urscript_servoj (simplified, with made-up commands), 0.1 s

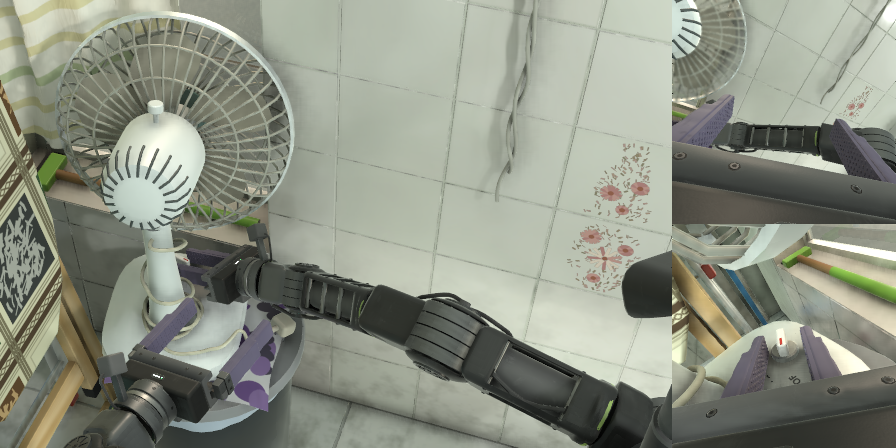R joints -35 85 -46 59 156 23 60, 843 71 472, 86 35 -37, 30 -93 -19, 38. L joints 96 4 70 114 66 79 73, 486 192 788, 41 -91 -7, -88 -41 25, 110. Torso joints 137. Camera -283 593 1928, 54 -40 -74, -58 -81 2
right: servoj([-0.6146, 1.4887, -0.8019, 1.0244, 2.7301, 0.3973, 1.0491])
right: rq_move(166)
left: servoj([1.6834, 0.0759, 1.2236, 1.9888, 1.1499, 1.3830, 1.2665])
left: rq_move(0)
set_torso([0.137])

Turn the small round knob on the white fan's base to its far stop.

right: servoj([-0.4890, 1.4614, -0.7113, 0.9674, 2.4437, 0.5359, 1.1396])
